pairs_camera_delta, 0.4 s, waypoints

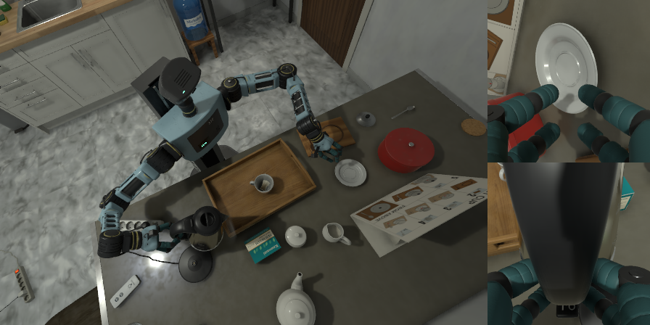R -247 276 820, 79 9 60, 24 86 -44, 0, tips 19 -8 129, 19 3 129, -19 17 129, -19 -21 130. L 419 -26 995, 70 59 40, -51 1 86, 15, tips 19 15 131, 19 -16 131, -19 -15 131, -19 16 131. Base. Camera 1781, -13 -42 -90

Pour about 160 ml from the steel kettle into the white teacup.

R: position x=+61 y=-70 z=+7 rotation rx=-2.0 ry=-7.0 rz=-4.1 grip=+1 thumb thumb_x=+0 thumb_y=+23 thumb_z=-14 index index_x=+0 index_y=-33 index_z=-28 middle middle_x=+0 middle_y=-40 middle_z=-27 ring ring_x=+0 ring_y=+43 ring_z=-27 | L: position x=+0 y=-1 z=+0 rotation rx=-0.1 ry=+0.0 rz=+0.0 grip=+1 thumb thumb_x=+0 thumb_y=+0 thumb_z=+0 middle middle_x=+0 middle_y=-1 middle_z=+1 | base forward=+0 left=+0 turn_left=+0.0
